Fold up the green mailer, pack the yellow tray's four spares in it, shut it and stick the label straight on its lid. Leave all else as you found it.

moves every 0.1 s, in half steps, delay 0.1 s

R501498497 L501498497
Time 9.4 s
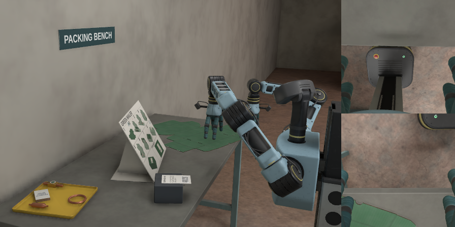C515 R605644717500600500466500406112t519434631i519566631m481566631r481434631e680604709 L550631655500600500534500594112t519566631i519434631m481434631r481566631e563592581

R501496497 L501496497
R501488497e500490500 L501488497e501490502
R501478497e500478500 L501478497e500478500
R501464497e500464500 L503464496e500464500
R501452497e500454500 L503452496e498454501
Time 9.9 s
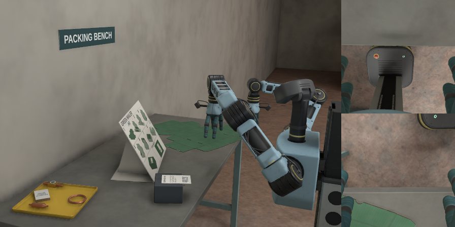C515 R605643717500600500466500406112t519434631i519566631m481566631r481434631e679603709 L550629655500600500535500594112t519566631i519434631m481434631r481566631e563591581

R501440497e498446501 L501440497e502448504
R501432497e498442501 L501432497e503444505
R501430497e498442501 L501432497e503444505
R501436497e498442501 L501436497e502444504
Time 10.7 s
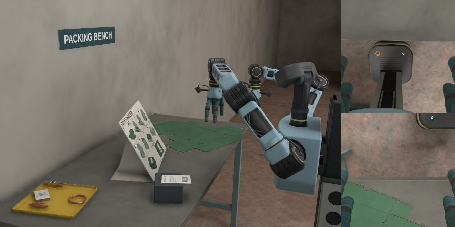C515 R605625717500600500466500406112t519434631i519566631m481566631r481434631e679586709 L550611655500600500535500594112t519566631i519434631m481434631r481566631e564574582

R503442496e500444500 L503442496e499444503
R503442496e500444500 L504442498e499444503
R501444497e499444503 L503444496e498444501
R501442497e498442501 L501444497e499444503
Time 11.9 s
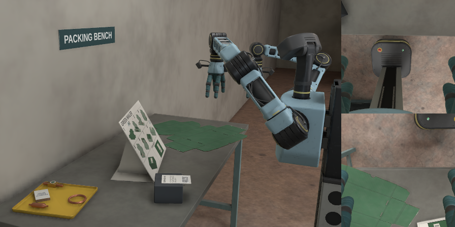C515 R605598717500600500466500406112t519434631i519566631m481566631r481434631e679558709 L550584655500600500535500594112t519566631i519434631m481434631r481566631e564547582

R503448496e501446502 L501448497e498444501
R503456496e503448501 L501458497e496446497
R501470497e501462502 L501470497e496460497
R501482497
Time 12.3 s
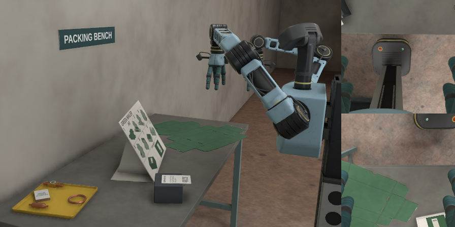C515 R605589717500600500466500406112t519434631i519566631m481566631r481434631e679550709 L550576655500600500535500594112t519566631i519434631m481434631r481566631e563538581

hold
hold
hold
hold
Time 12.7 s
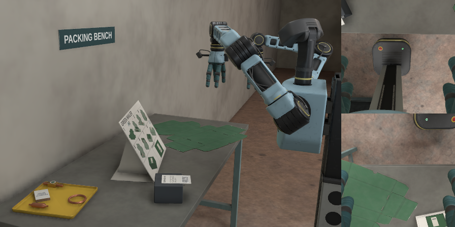C515 R605588717500600500466500406112t519434631i519566631m481566631r481434631e680547709 L550574655500600500534500594112t519566631i519434631m481434631r481566631e563535581

B500498500
B501494500
B503487500
B505480500
B506473500
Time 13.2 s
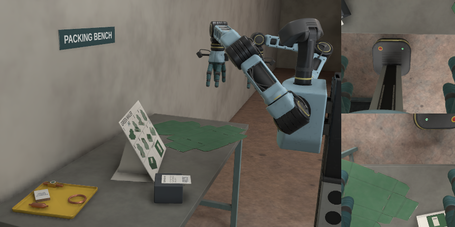C515 R605587719500600500466500406112t519434631i519566631m481566631r481434631e680547712 L550574657500600500534500594112t519566631i519434631m481434631r481566631e564535584

B507467499
B508462499
B509457499
B510452500
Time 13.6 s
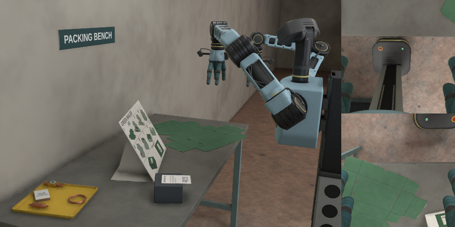C515 R607587733500600500465500406112t519434631i519566631m481566631r481434631e682547725 L552574671500600500535500594112t519566631i519434631m481434631r481566631e565535598

B511448500
B512445500
B512442499
B513439499
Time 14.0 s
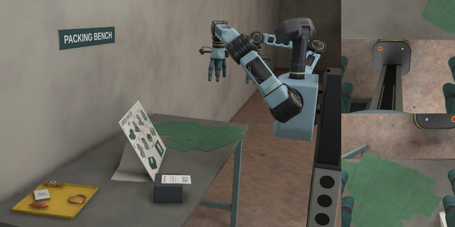C515 R611587755500600500465500406112t519434631i519566631m481566631r481434631e685547747 L556574693500600500535500594112t519566631i519434631m481434631r481566631e569535620

B513438499
B513438499
B513438499
B513438500
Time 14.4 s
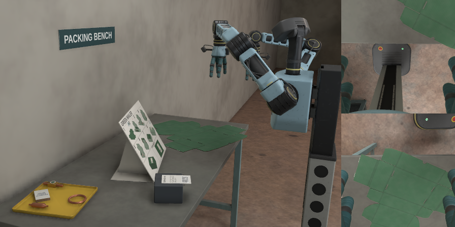C515 R615587782500600500465500406112t519434631i519566631m481566631r481434631e690547773 L560574720500600500535500594112t519566631i519434631m481434631r481566631e572535646

B513440500
B513443499
B512446499
B511449500
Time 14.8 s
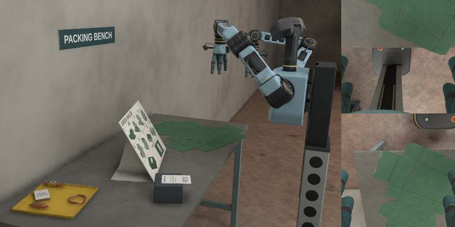C515 R619587808500600500465499406112t519434631i519566631m481566631r481434631e694547799 L564574747500600500535500594112t519566631i519434631m481434631r481566631e576535672

B510453500
B509458499
B507463499
B506469500
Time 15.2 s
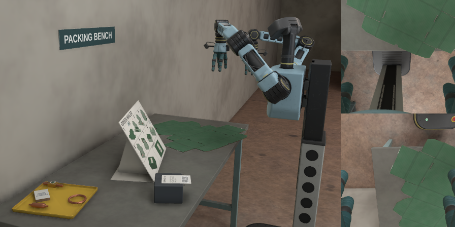C515 R622587828500600500465499406112t519434631i519566631m481566631r481434631e697547820 L567574767500600500535500594112t519566631i519434631m481434631r481566631e579535693

B505475500
B504482500
B503488500
hold
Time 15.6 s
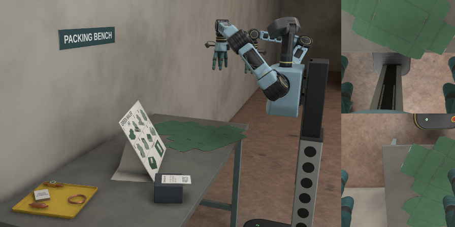C515 R624587840500600500465499406112t519434631i519566631m481566631r481434631e699547831 L569574778500600500535500594112t519566631i519434631m481434631r481566631e581535704

hold
hold
hold
hold
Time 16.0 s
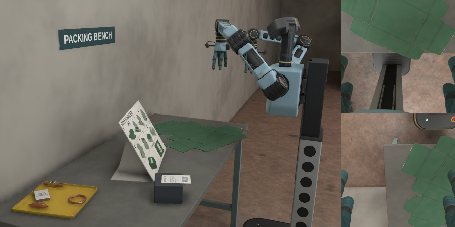C515 R624587840500600500465500406112t519434631i519566631m481566631r481434631e699547832 L569574779500600500535500594112t519566631i519434631m481434631r481566631e581535705

hold
hold
hold
hold
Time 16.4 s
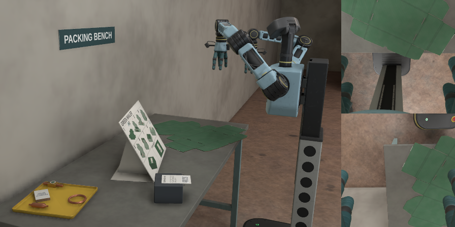C515 R624587841500600500465499406112t519434631i519566631m481566631r481434631e699547832 L569574780500600500535500594112t519566631i519434631m481434631r481566631e581535706

R486528491502526499500 L491498530524482490500
R471558488501554497500 L477494564547466477500
R458582484501574497500 L464486589566452467500
R451590480501584497500e454480515 L456476596573446459500
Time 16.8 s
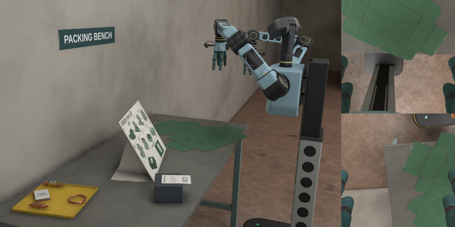C515 R623591840500600500455500411112t519434631i519566631m481566631r481434631e697546832 L568574784504600509529490595112t519566631i519434631m481434631r481566631e579536705

R450592479501586497500e447482519 L451464591575442454500
R452592478501588497500e440478518 L448452586574442447500
R455594479502586499500e430476517 L444440577572444444500
R453594480502586499500e425488526 L434432569571446442500
